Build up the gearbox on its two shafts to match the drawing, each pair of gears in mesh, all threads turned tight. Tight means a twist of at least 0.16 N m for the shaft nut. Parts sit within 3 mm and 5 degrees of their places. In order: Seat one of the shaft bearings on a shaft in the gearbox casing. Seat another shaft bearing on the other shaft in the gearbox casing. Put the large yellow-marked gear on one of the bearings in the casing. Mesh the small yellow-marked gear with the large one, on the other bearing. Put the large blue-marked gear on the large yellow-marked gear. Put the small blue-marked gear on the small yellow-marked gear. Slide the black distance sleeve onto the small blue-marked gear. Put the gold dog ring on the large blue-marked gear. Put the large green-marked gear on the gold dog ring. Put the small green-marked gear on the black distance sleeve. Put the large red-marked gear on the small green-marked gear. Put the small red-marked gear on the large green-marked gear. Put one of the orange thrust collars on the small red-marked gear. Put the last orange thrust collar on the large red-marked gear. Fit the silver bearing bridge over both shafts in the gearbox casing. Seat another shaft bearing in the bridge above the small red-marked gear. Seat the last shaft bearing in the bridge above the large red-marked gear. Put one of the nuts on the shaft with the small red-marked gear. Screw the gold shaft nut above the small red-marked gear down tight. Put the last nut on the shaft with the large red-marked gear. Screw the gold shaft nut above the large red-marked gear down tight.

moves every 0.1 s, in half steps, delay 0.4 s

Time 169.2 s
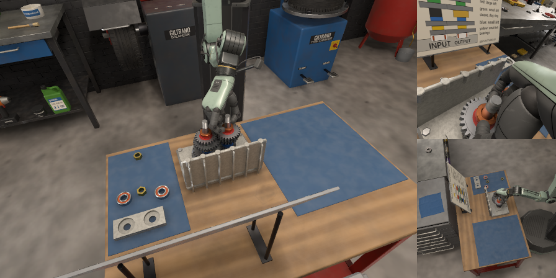C545 R506632393521596482432501426021t522528629i523582630m508554576r486552567e497617504

R485446499505488505500m500500506r501499506
R469438490506480507500m500501504r501499506
R448448468508474509500
R432470447508470511500
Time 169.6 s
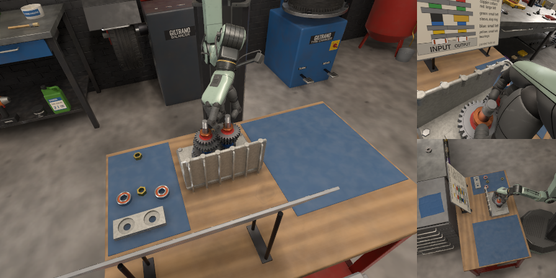C545 R506625394520596483434501425028t522523629i522589631m508552585r486550574e497617501

R425490432506470509500m500500501
R424504428504472509500
R424512428502474508500
R428518427502474508500
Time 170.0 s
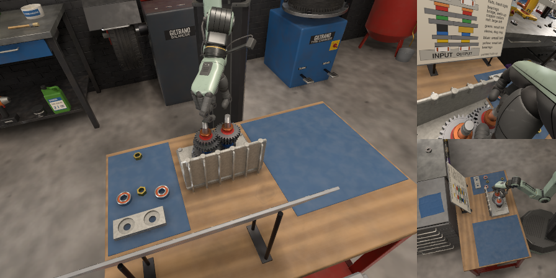C545 R495615388516598492450501414028t522523628i522589631m508553589r487549579e496615486

R430524427500474508500
R429526425499474506500
R428528427499474506500
R430530427499474506500
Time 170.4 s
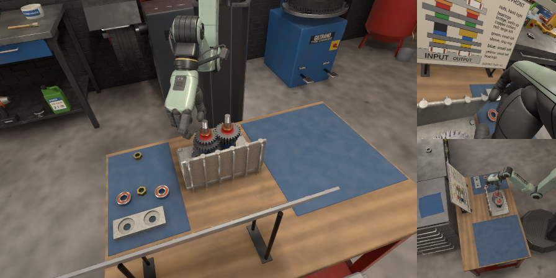C545 R478617372512599498469502405028t522523628i522589631m508552590r487549579e489611471

R432532430497474505500
R435532434497474505500
R440530439497476505500
R446528444497476505500
